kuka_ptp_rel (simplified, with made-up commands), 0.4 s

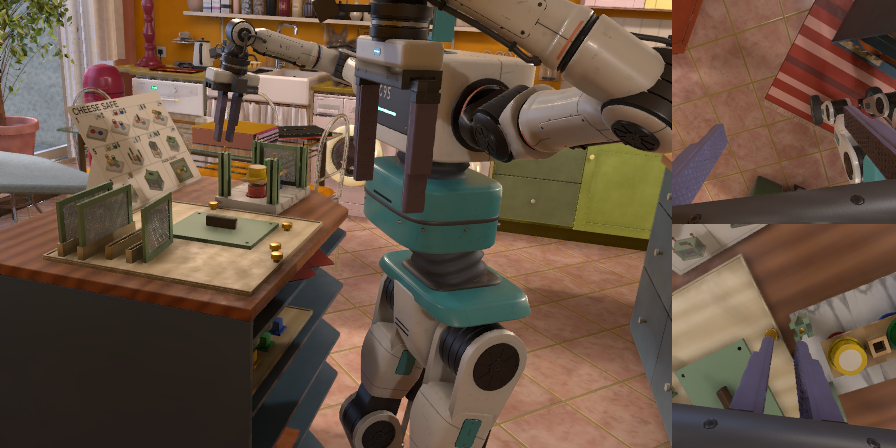R joints 85 102 -69 108 -89 96 77, 333 -552 1051, 15 -6 -99, -94 -33 -12, 23. L joints 151 76 -115 116 -62 115 -137, 310 370 1170, 0 0 -100, 0 -100 0, 128. Torso joints 395. Base. Camera 618 1008 1356, -34 -88 -32, -94 34 5

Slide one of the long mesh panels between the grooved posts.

R: PTP_REL {A1 -1.67, A2 -16.45, A3 2.14, A4 -9.81, A5 0.18, A6 1.89, A7 19.63}
